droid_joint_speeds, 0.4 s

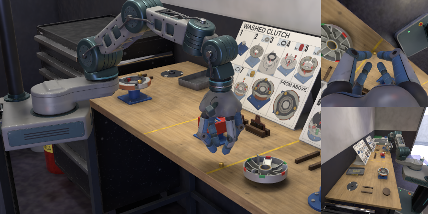R joints -7 67 49 61 0 70 -159, 475 -418 66, 0 0 -100, -16 99 0, 28, tips 0 -24 158, 23 0 158, 0 24 157, -23 0 158. Torso joints 586. Base. Camera 27 -1599 654, 22 91 -35, 97 -25 -5

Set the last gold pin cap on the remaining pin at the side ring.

[0.03, -0.04, 0.03, -0.02, 0.01, 0.02, 0.00, 0.82, 0.000, 0.000, 0.000, 0.000, 0.000, 0.000, 0.000, 0.000, 0.000, 0.000, 0.000, 0.000, 0.000, 0.000, 0.000, 0.000]
